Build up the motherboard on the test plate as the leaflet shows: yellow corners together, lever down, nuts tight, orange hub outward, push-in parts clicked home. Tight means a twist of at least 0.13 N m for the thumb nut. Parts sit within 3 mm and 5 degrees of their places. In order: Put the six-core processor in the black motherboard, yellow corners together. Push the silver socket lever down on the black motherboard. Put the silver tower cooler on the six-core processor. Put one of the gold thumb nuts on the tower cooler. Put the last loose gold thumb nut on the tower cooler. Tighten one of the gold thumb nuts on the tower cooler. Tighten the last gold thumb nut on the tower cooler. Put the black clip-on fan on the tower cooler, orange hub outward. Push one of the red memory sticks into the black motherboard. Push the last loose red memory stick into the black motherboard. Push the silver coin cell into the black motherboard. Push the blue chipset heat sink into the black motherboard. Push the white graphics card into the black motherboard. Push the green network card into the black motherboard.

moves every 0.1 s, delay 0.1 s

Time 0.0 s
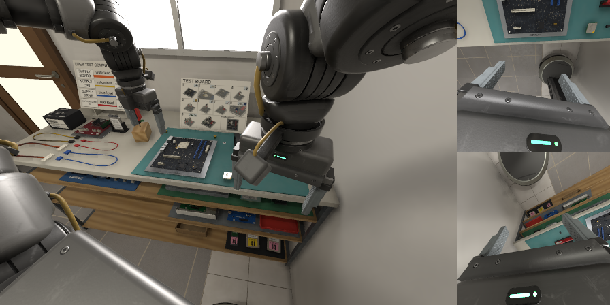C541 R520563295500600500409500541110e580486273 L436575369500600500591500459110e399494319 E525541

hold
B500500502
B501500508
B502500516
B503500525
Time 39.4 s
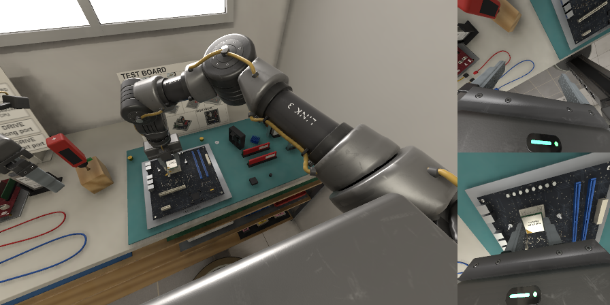C550 R447632343500600500592500538039e504540335 L397582300500600500591500459110e369497247 E480551

hold
hold
hold
hold
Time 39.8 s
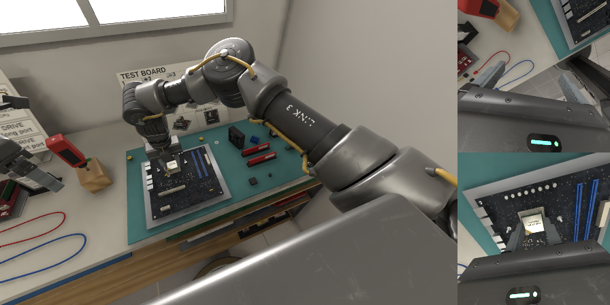C550 R448632344500600501592500538039e505540336 L397582300500600500591500459110e369497247 E480551

hold
hold
hold
R500500499
R500501499
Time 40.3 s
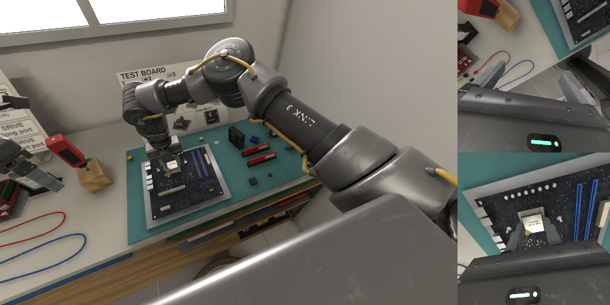C550 R448632344500600501592500538039e504540335 L397582300500600500591500459110e369497247 E480551

R500502499
R501503499
R501503500
R500504500
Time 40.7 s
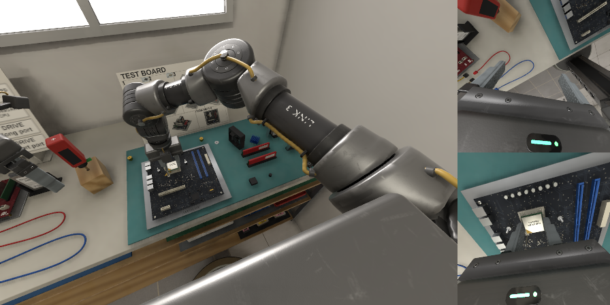C550 R448633343500600501592500538039e504541336 L397582300500600500591500459110e369497246 E480551

R500504500
R500504500
R500504500
R500505500500501500500
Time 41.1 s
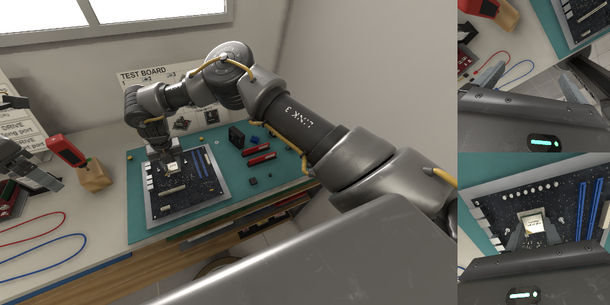C550 R448635343500600501592500538039e504542336 L397582300500600500591500459110e369497247 E480551

R500500500500500500500
hold
hold
hold
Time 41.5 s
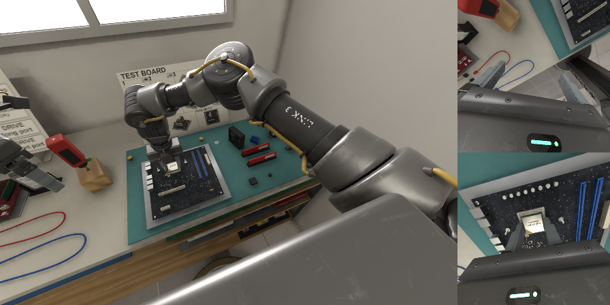C550 R448634343500600500592500538039e504542336 L397582300500600500591499459110e369497246 E480551

hold
hold
R500500500500500500514
R500500500500501500508
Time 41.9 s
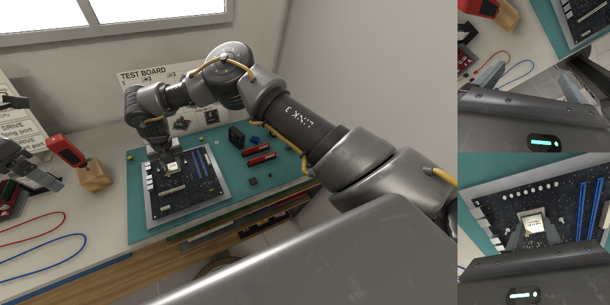C550 R448635343500600500592500538039e504542336 L397582300500600500591500459110e369497247 E480551

hold
hold
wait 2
R500494500
R500486500
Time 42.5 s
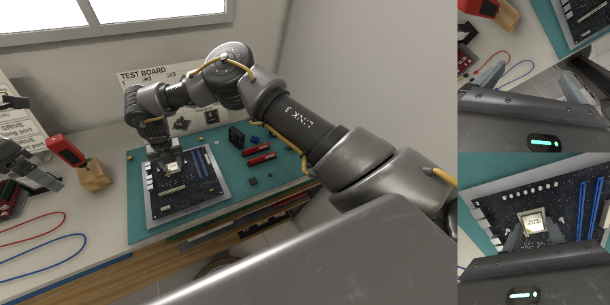C550 R448635343500600500593500537047e504541336 L397582300500600500591500459110e369497246 E480551

R500473499
R499464497500497500500
R497465494500485500500
R496473492500472500460
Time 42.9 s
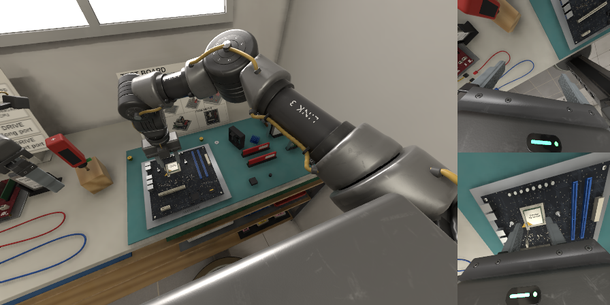C550 R447624343500600501592500540047e505533335 L397582300500600500591500459110e369497246 E480551

R496484490500461499460
R496491490500456499460
R495497490499454500466
R494499489499454500500
